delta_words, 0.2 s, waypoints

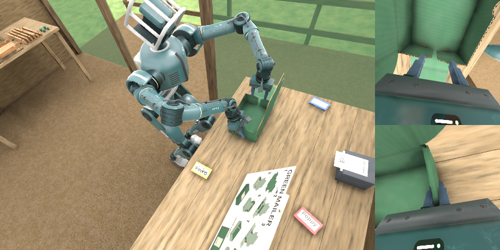R 147 911 567, 36 90 -24, -53 -1 -85, 9. L 257 857 774, -1 100 2, -84 -2 53, 59. Base. Camera 1744, -13 80 58, 99 16 0

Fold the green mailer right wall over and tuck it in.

R right 1 down 1 near 1 tipnear 1 tipleft 1 close 5 L right 1 down 9 away 1 tipaway 1 tipleft 1 open 1 B500500500
